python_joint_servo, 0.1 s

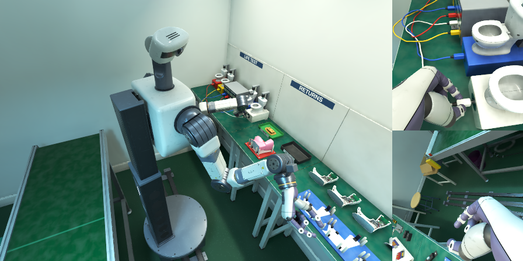R joints 16 3 55 132 -55 -90 128, 211 -652 251, 27 -92 -28, -88 -12 -46, 12, tips 15 28 124, 15 66 125, 6 43 74, -10 41 66, -22 39 59. L joints 42 3 -38 68 -8 -92 134, 692 125 44, 52 -22 -83, 0 -97 25, 0, tips 14 -36 123, 16 -57 125, 7 -45 62, -10 -43 56, -22 -42 51. Torso joints 722. Base. Camera -254 -710 894, 42 66 -63, 84 -55 -2
right.servo_j([0.280, 0.053, 0.954, 2.295, -0.952, -1.569, 2.227])
right.gripper.move(0.012)
right.move_thumb(0.015, 0.028, 0.124)
right.move_index(0.015, 0.066, 0.125)
right.move_middle(0.006, 0.043, 0.074)
right.move_ring(-0.010, 0.041, 0.066)
right.move_little(-0.022, 0.039, 0.059)
left.servo_j([0.738, 0.061, -0.667, 1.182, -0.133, -1.607, 2.337])
left.gripper.move(0.000)
left.move_thumb(0.014, -0.036, 0.123)
left.move_index(0.016, -0.057, 0.125)
left.move_middle(0.007, -0.045, 0.062)
left.move_ring(-0.010, -0.043, 0.056)
left.move_little(-0.022, -0.042, 0.051)
torso.move(0.722)
base.move(0.000, 0.000, 0.000)

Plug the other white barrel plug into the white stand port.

right.servo_j([0.282, 0.053, 0.950, 2.290, -0.957, -1.569, 2.230])
right.move_ring(-0.010, 0.041, 0.065)
right.move_little(-0.021, 0.039, 0.060)
left.servo_j([0.771, 0.021, -0.662, 1.100, -0.153, -1.615, 2.375])
left.move_thumb(0.022, -0.067, 0.108)
left.move_index(0.023, -0.023, 0.106)
